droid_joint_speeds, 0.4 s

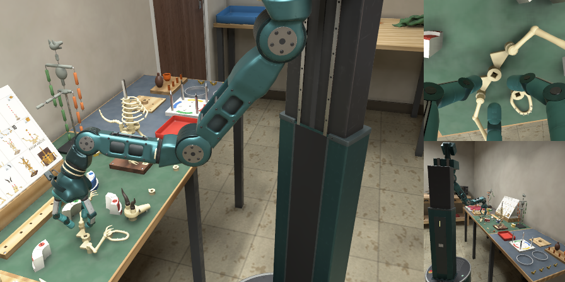R joints 41 31 71 19 -67 150, 504 -320 853, 0 0 -100, -97 22 0, 36, tips 0 -26 153, 23 13 152, -23 13 152. Torso joints 704. Base. Camera 760 601 1592, -54 -68 -50, -77 64 -4

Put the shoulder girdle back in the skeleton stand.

[-0.01, -0.01, -0.05, 0.00, 0.06, -0.01, 0.76, 0.000, 0.000, 0.000, 0.000, 0.000, 0.000, 0.000, 0.000, 0.000, 0.000, 0.000, 0.000, 0.000]
